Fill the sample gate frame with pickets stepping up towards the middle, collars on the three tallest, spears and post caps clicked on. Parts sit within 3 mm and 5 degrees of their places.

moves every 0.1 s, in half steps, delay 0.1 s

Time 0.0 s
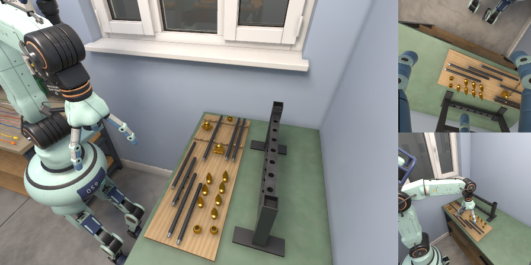C542 R429599352500600500544500590142t500418647i571541647m429541647e356533401

hold
R500492500
R502476499e500480500
R502462499499500498500e500460500
R503456498e498448501
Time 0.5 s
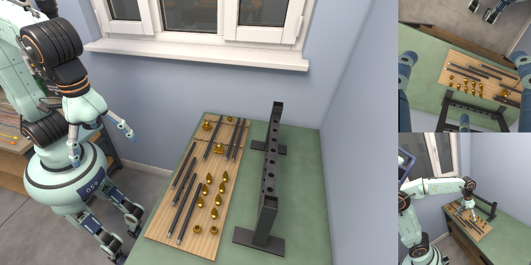C542 R429595353501600499544500590142t500418647i571541647m429541647e356532401

R503464498e502452499
R498476501501500502500e502462499
R497494502e502482499
hold
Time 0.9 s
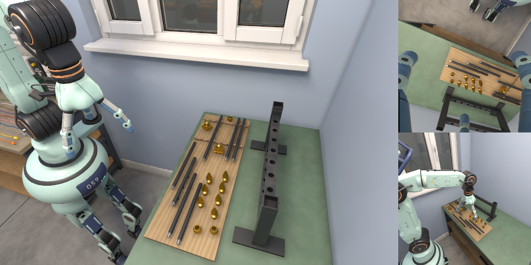C542 R429588352500600500544500590142t500418647i571541647m429541647e356522401

hold
hold
hold
R512510514502498503500t500507500i494497500m506497500
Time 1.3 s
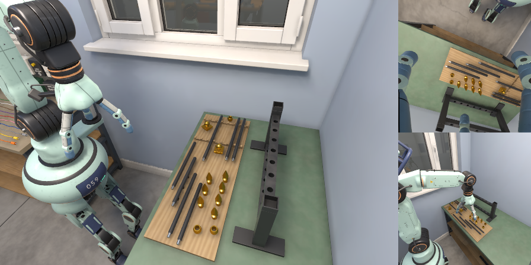C542 R429589353500600500544500590142t500418647i571541647m429541647e356521401

R523522536506496506500t500512500i490494500m510494500
R536538563510494510500t500511500i490494500m510494500
R548552585512494514500t500509499i491495499m509495499
R556560599512492516500t500506500i491495500m509495500
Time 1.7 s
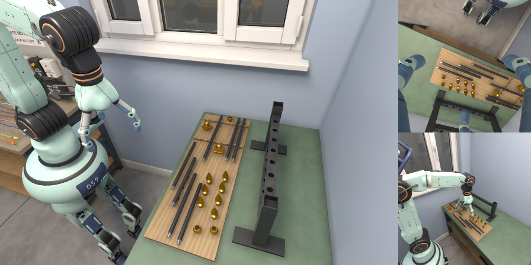C542 R435595363494600505541498591124t500430647i561535647m439535647e359522399

R557562604509492516500t500505500i490495500m510495500
R556564606506492515500t500506500i490494500m510494500
R555562609504492511500t500507500i490494500m510494500
R555562609503494510500t500508500i490494500m510494500
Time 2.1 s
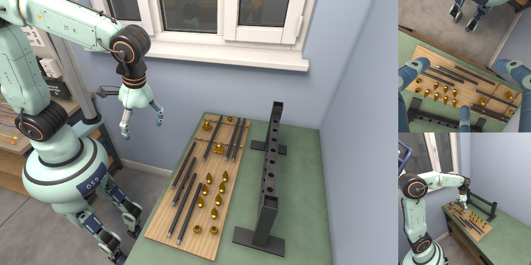C542 R447609386481598508535499594102t500437647i549529647m451529647e373524395

R554562607500496509500t500508500i490494500m510494500
R555564609499496505500t500508500i490494500m510494500
R553562610497496502500t500508500i490494500m510494500
R552562611496498498500t500508500i489494500m511494500
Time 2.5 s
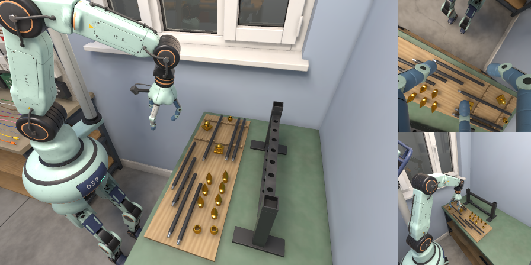C542 R458623409475597506532503595078t500447647i538522647m462522647e391529399

R552562611495500496500t500510500i489494500m511494500
R552564611496500493500t500512500i490494500m510494500
R551562609497502490500t500512500i495497500m505497500
R550562612497504490500t500512500i496497500m504497500
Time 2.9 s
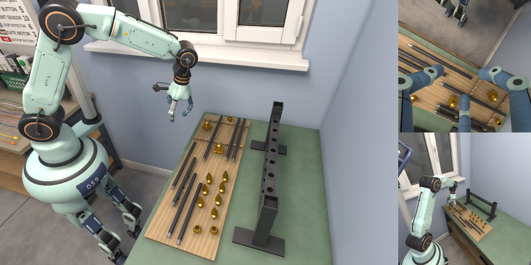C542 R469636434477597501531506595051t500459647i526515647m474515647e406538409

R550562612498504488500t500512500i498499500m502499500
R550564612498504485500t500506499i490494497m510494497
R548562613499506482500t500504500i499500500m501500500
R546560609503508480500t500502500
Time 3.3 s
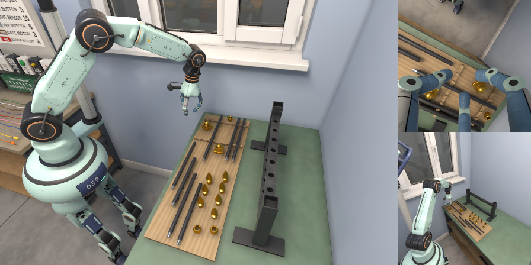C542 R480650458485599499534506594035t500471646i521512646m479512646e417550423

R543556600504506482500
R535544577504506486500
R522528552503504489500
R511512524
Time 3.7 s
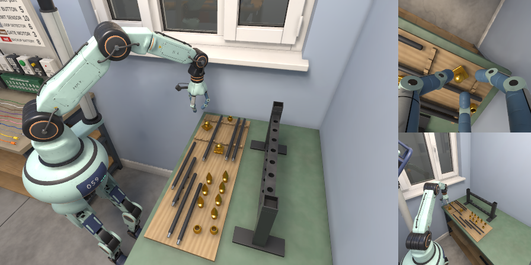C542 R488661477496600500539502592037t500473647i523513647m477513647e422562435

R504502507502500496500
hold
hold
hold
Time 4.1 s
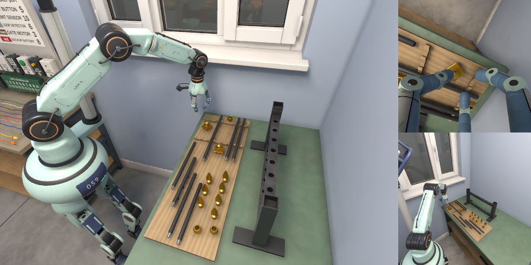C542 R489662479498600501539500592037t500473647i523514647m477514647e423563437

B501498501
B504494502
B507489503
B510484504
B513480505
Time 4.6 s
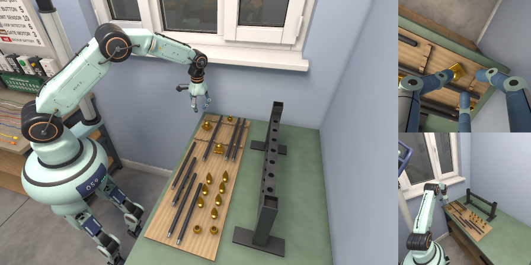C542 R489662477498600501538500592037t500473647i523514647m477514647e423563434

B515477506
B518474507
B520471508
R501500497 B521468509
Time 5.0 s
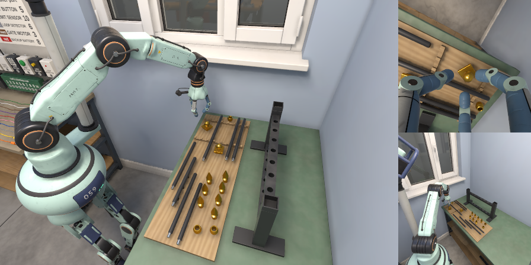C542 R489662468498600501537500593037t500473647i523514647m477514647e424563424

B522466509
B523464509
B524463510
B525463511
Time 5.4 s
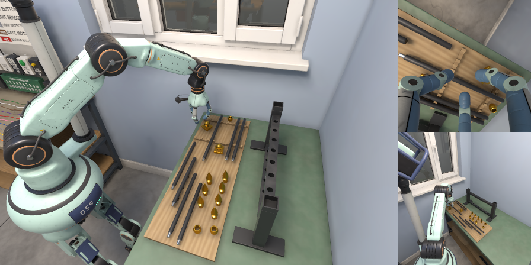C542 R489662454498600501534500594037t500473647i523514647m477514647e426563408

B525463510
B524463510
B523465509
B522467509
